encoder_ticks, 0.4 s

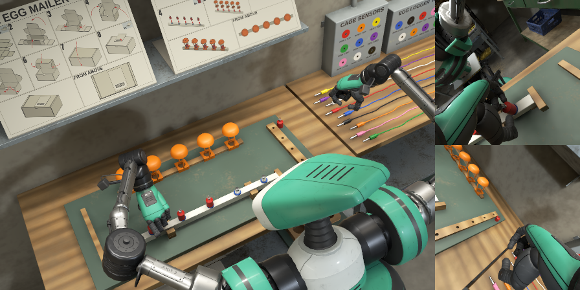R joints 110 84 -64 99 101 -80 -8, 531 -397 182, 1 1 -100, 90 43 1, 10, tips 17 30 106, 18 65 108, 6 44 74, -10 40 66, -21 39 60. L joints 133 46 -118 80 126 -116 -148, 503 298 65, 0 0 -100, 100 -1 0, 16, tips 17 -26 106, 17 -69 108, 6 -44 74, -10 -41 66, -21 -39 59. Torso joints 111. Base. Camera -423 447 1306, 65 -27 -71, -46 -88 -9
3302,3006,1317,3174,3197,1136,1956,10,17,30,106,18,65,108,6,44,74,-10,40,66,-21,39,60,3556,2575,708,2956,3486,728,358,16,17,-26,106,17,-69,108,6,-44,74,-10,-41,66,-21,-39,59,111,0,0,2048

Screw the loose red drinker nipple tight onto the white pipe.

3300,3005,1321,3174,3197,1134,1956,10,17,30,106,18,64,108,6,44,74,-10,40,65,-21,39,60,3579,2636,683,2939,3610,830,633,16,17,-26,106,18,-68,108,6,-44,74,-10,-41,66,-21,-39,59,111,0,0,2048
